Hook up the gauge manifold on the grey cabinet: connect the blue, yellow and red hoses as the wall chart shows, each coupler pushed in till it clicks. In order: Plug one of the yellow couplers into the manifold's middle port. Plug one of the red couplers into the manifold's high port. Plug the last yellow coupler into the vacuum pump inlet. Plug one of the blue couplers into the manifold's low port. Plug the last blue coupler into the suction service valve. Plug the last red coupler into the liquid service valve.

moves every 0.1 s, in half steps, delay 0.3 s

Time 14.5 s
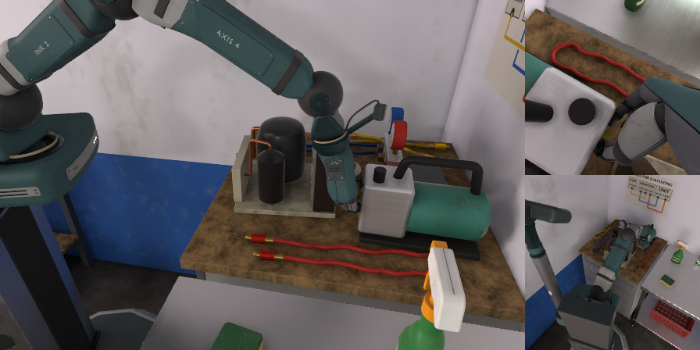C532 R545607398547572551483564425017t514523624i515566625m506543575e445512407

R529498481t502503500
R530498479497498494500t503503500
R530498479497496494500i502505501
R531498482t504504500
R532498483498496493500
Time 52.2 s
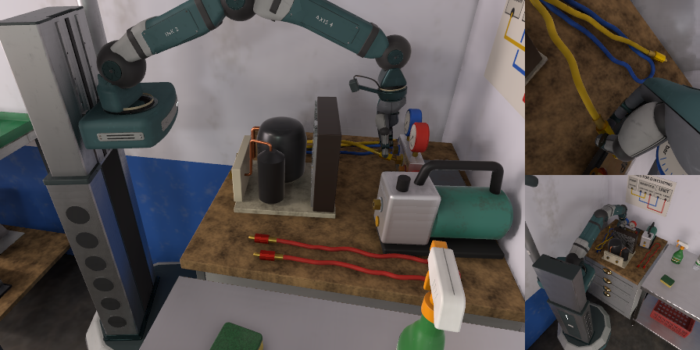C532 R573610447498580440528558576005t517533623i516559625m507545563e486522467

R502504489495488490500
R504506487495488490500
R504506487497488492500
R505502489497492494500
R505500491
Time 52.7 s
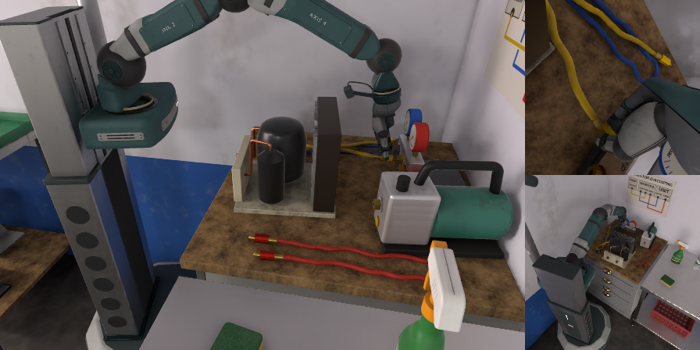C532 R573611446511577438524559577005t516533623i516559625m507545563e484517467

R507500493
hold
hold
R510498493500500500500
R512498490
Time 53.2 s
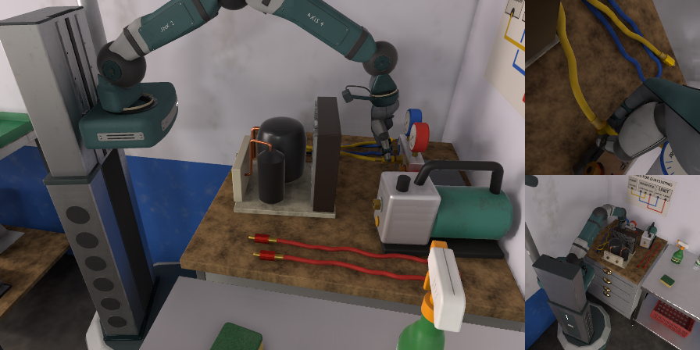C532 R573612445514576437522559577005t515533623i516559625m507545563e484517467

R515500490500498500500
R517500491
R517498491
R518500489
Rt503529487i506469484
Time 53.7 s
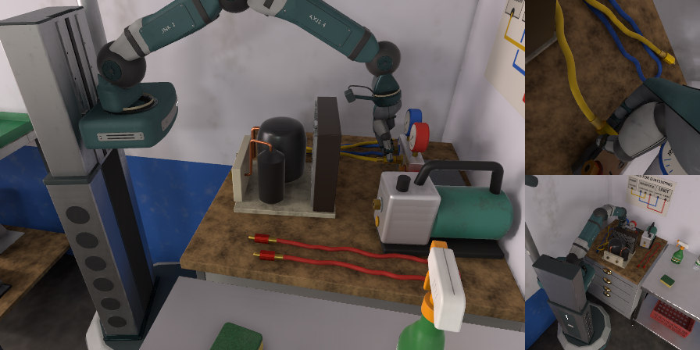C532 R575612445514576437521560577005t515533623i516559625m507545563e484518467

R515500490
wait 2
R508500491500502497500t501522492i504476490
R501500493t500508498i501491497
R497500494t500499500i500501500
R494502495t500497500i500502500
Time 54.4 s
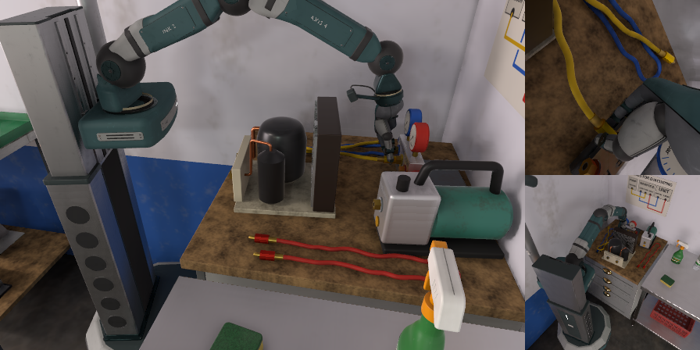C532 R575611445514576437521560577005t518533623i516559625m507545563e485519467

R493502496t500494500i500503500
R494496500t499493500i500505499m500498503
R490478510500498500500t499495501i500506499m500499507
R486460517t499498501m500501507
R479440516500498500500t499499501m500500506
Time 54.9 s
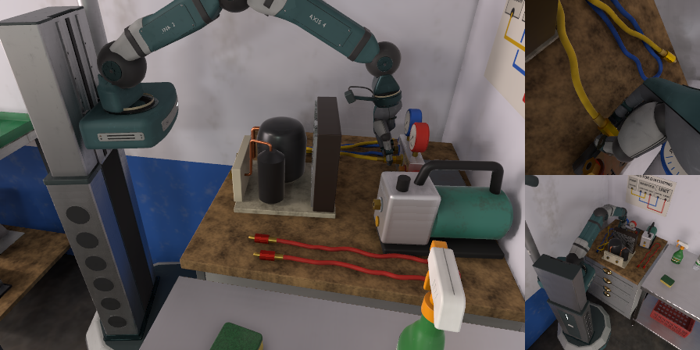C532 R574612444514576437522560577011t517529623i516565626m507545563e484517467

R473430511t499500500i499500500m499500505
R469426507i499499501
R468434505
R477460504m500500501
R492486500
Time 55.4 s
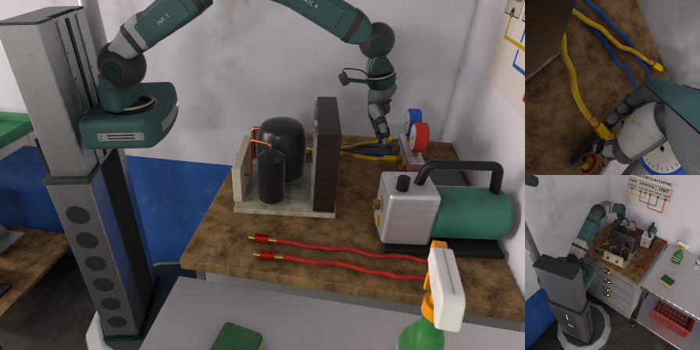C532 R569598447516576437521560578017t516525624i515570625m506543573e476506469

hold
hold
hold
hold
R496472499499498504500t499496500i500503499
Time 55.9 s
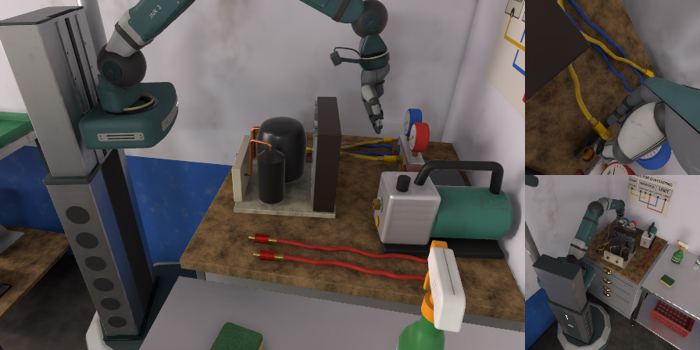C532 R566591448515576437521560578016t516525624i515569626m506543574e473502469

R490442496500496508500
R484414493502496513500i500503500
R483402489502496516500
R475402477502494518500
R463414463502494521500
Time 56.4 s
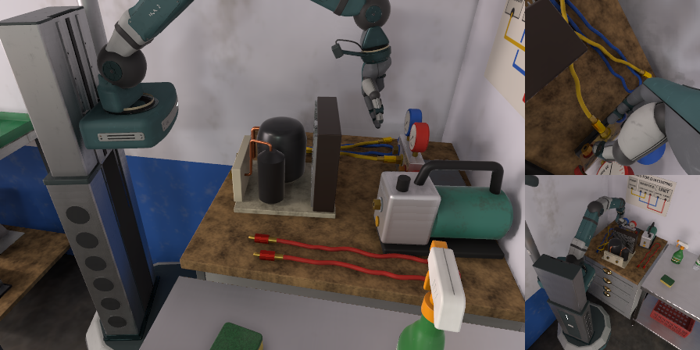C532 R564584447514577438517560578021t515522624i515572625m506543574e471500469

R450442439504494523500
R441470420505496524500
R436486410505498524500
R435490409508498524500
R435492412509498522500
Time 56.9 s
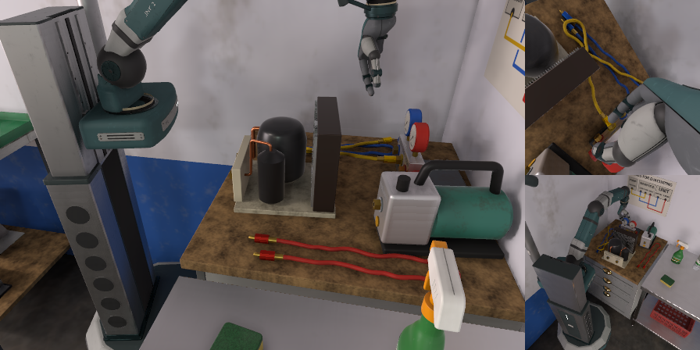C532 R555563438503579439502561579022t515521624i515573626m506543574e469499464

R435494412512500522500
R435506414514500524500
R434522419516498524500
R432538426518498522500
R433548431521500522500
